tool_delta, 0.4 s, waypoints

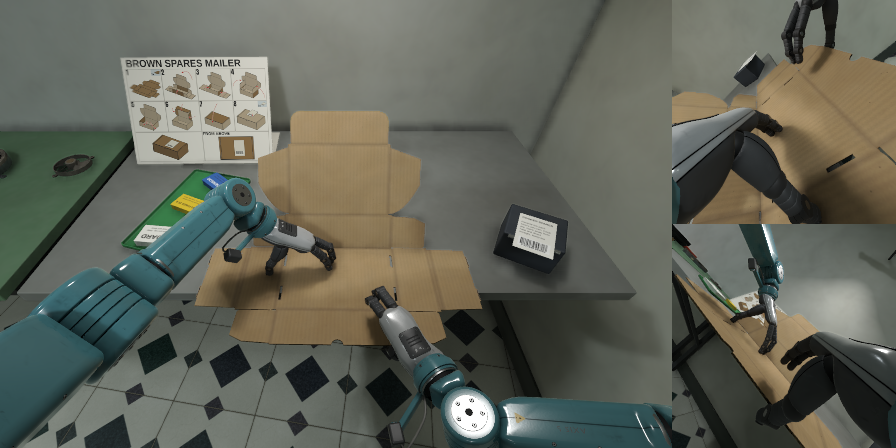R 81 549 299, -19 77 61, -33 -63 70, 73, tips 16 1 124, 21 89 126, 4 90 125. L -78 568 439, 2 100 1, -99 2 -13, 96, tips 16 19 119, 21 -110 122, 3 -115 121. Base. Head 0 45. Camera 1379, 0 70 71, 100 0 0

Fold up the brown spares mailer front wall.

R484552498541504501487t498505500i500500500m500500500 L503504514498501501500t498484504i500508503m501509503 B500500500 E501500
